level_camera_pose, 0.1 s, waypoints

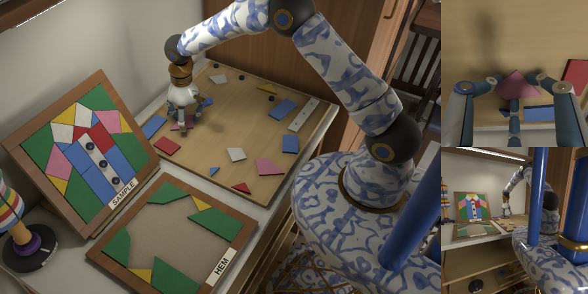R -112 824 876, 0 100 0, -90 0 -43, 48, tips 0 -31 146, 28 16 146, -28 16 146. Base. Camera 845, -1 73 68, 100 1 0
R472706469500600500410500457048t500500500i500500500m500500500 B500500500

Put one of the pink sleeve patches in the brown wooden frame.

R472705469500600500410500457033t500504499i494497499m507495498 B500501501
